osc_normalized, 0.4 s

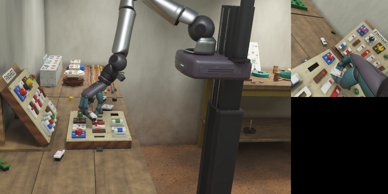R 527 99 107, 0 0 -100, 95 32 0, 19, tips 15 29 124, 24 62 126, 7 64 125, -10 43 56, -22 42 51. Base. Camera 549 1355 559, -18 -94 -28, -98 17 6

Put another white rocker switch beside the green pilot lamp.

[-0.044, -0.236, 0.001, -0.001, -0.002, 0.454, 0.91, 0.000, 0.000, 0.000, 0.000, 0.000, 0.000, 0.000, 0.000, 0.000, 0.000, 0.000, 0.000, 0.000, 0.000, 0.000, 0.000, 0.000, 0.000]
